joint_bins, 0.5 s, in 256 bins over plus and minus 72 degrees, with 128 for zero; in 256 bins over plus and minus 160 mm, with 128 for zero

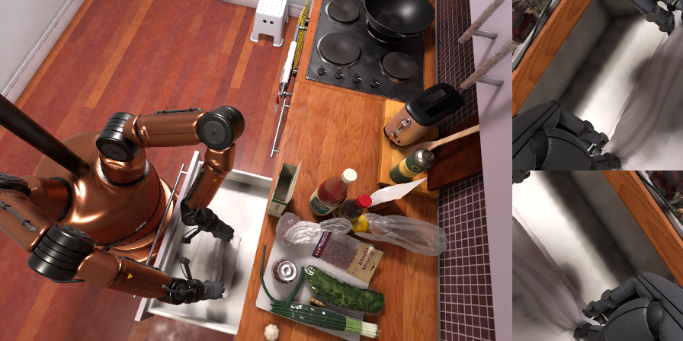R joints -35 76 -13 79 -109 -11 88, 515 188 781, -2 -1 -100, 58 81 -2, 4, tips 14 27 105, 19 43 106, 3 44 107, -11 39 102. L joints 48 46 29 137 -142 59 136, 386 293 785, -2 -1 -100, -81 -58 3, 2, tips 13 -27 105, 18 -42 105, 4 -41 106, -10 -39 102. Torso joints 95. Camera 549 261 1833, -29 24 -93, 52 85 6

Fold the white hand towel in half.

159 135 170 127 121 155 99 0 128 128 128 128 128 128 128 128 128 128 128 128 128 141 123 125 114 140 133 0 128 128 128 128 128 128 128 128 128 128 128 128 128
